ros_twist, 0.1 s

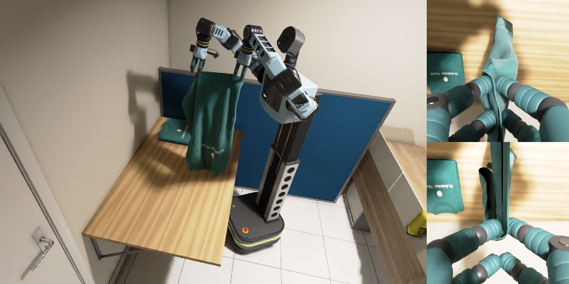R 521 -116 715, 15 -9 -98, 50 87 0, 1, tips 18 -4 129, 19 13 132, -19 8 130, -19 -4 127. L 336 -9 716, 15 -9 -99, 50 87 0, 0, tips 19 4 132, 19 -11 132, -19 -7 132, -19 9 131. Base. Camera 888 1081 1259, -30 -72 -62, -94 33 8

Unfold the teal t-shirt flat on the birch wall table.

right_twist: {linear: {x: 0.000, y: 0.000, z: 0.000}, angular: {x: 0.00, y: 0.00, z: 0.00}}
right_gripper: {position: 0.000}
right_thumb: {thumb_x: 0.000, thumb_y: 0.000, thumb_z: 0.000}
right_index: {index_x: 0.000, index_y: 0.000, index_z: 0.000}
right_middle: {middle_x: 0.000, middle_y: 0.000, middle_z: 0.000}
right_ring: {ring_x: 0.000, ring_y: 0.000, ring_z: 0.000}
left_twist: {linear: {x: 0.000, y: 0.000, z: 0.000}, angular: {x: 0.00, y: 0.00, z: 0.00}}
left_gripper: {position: 0.000}
left_thumb: {thumb_x: 0.000, thumb_y: 0.000, thumb_z: 0.000}
left_index: {index_x: 0.000, index_y: 0.000, index_z: 0.000}
left_middle: {middle_x: 0.000, middle_y: 0.000, middle_z: 0.000}
left_ring: {ring_x: 0.000, ring_y: 0.000, ring_z: 0.000}
cmd_vel: {linear: {x: 0.000, y: 0.000}, angular: {z: 0.00}}
